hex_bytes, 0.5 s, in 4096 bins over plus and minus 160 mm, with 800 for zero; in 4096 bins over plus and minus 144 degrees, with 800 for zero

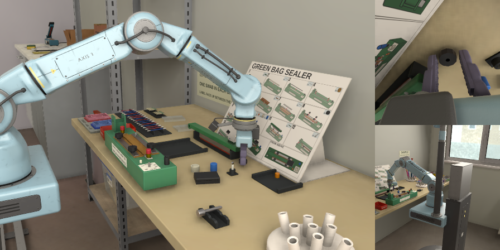R 165 398 1037, 0 100 0, -14 0 -99, 30. Base. Camera 417, 0 28 96, 100 0 0

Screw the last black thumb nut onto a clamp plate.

7F881C802800800800FFF800800800
